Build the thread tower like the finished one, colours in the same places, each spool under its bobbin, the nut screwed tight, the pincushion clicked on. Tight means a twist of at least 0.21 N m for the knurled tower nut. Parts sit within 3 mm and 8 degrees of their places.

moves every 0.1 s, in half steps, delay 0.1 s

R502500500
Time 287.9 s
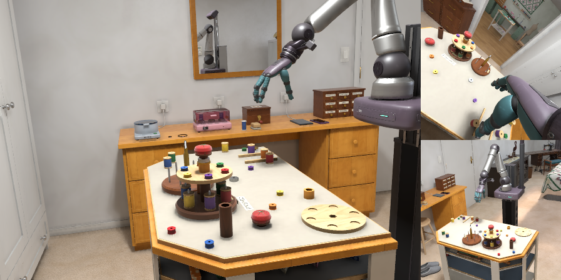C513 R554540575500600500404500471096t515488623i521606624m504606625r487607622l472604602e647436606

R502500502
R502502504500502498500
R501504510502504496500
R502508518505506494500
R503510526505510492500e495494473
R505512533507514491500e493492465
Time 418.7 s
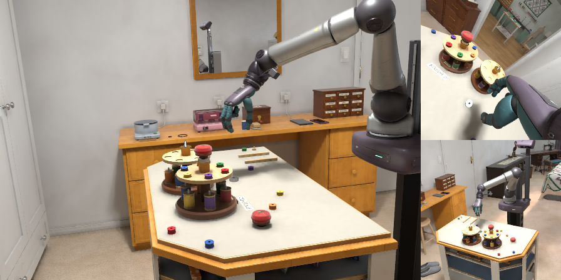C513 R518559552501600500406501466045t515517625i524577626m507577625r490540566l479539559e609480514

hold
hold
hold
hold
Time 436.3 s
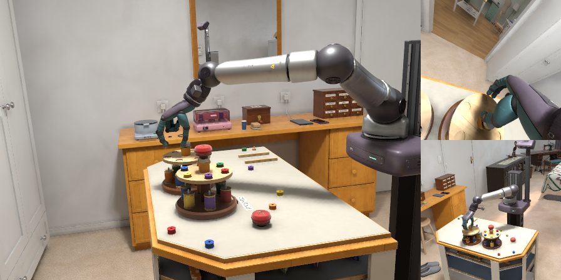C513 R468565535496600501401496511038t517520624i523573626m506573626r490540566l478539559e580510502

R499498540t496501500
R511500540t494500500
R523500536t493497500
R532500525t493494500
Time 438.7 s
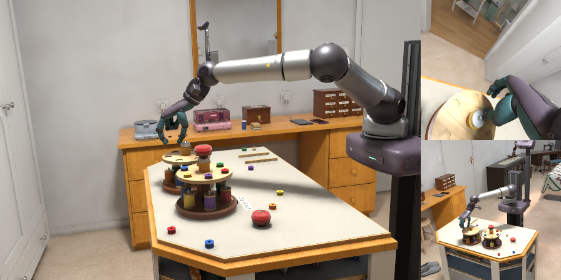C513 R468565543496600501401496511029t514529623i523573626m506573626r490540566l478539559e578509505

R534500487t499489502
R526500474t502491501
R517498470t503495500
R505498468t504498500
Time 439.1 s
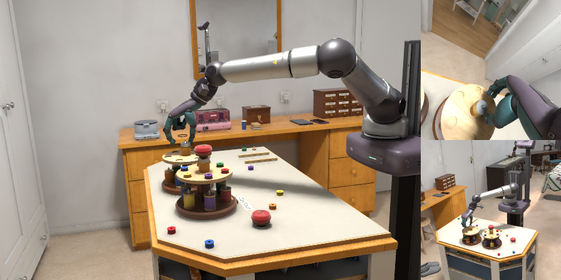C513 R474565542496600500401496511041t510517625i523573626m506573626r490540566l478539559e582507502

R495500472t503503500
R482500476t502505500
R476498484
R470498495t501504500
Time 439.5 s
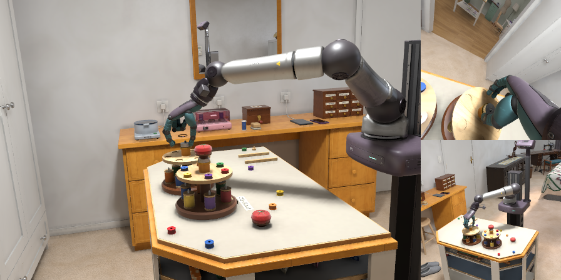C513 R473566536496600501401496511041t514517625i523573626m506573626r490540566l478539559e584508500

R470500505
R472500517t500504500
R477498528t499504499
R487498536t497503499
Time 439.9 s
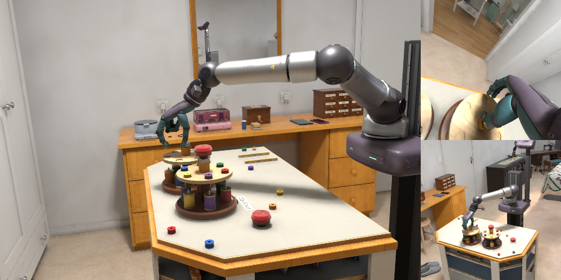C513 R468566535496600501401496511038t517520625i523573626m506573626r490540566l478539559e580511502

R499498538t496501499
R511498538t494499500
R523498534t494497500
R532500525t494494501
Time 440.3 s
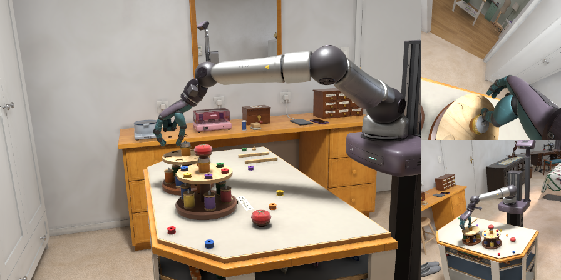C513 R466565540496600500401496511032t518526623i523573626m506573626r490540566l478539559e577510505

R538500513t495491501
R538498499t496488502
R536500487t499488502
R530500475t502490501
